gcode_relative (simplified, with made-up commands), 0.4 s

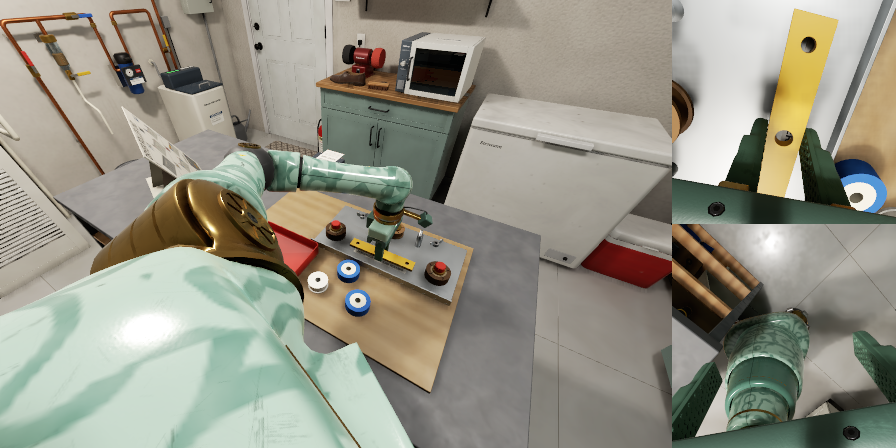R 374 -171 163, 0 0 -100, 0 -100 0, 110. L 400 446 44, 0 -1 -100, -84 -55 0, 28. Base. Head 64 42. Camera 85 75 575, 32 66 -68, 90 -44 0

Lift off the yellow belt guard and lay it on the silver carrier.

T2 G91 G1 X0.0 Y-0.1 Z-4.2 A0.0 B0.0 C0.0 S1.1
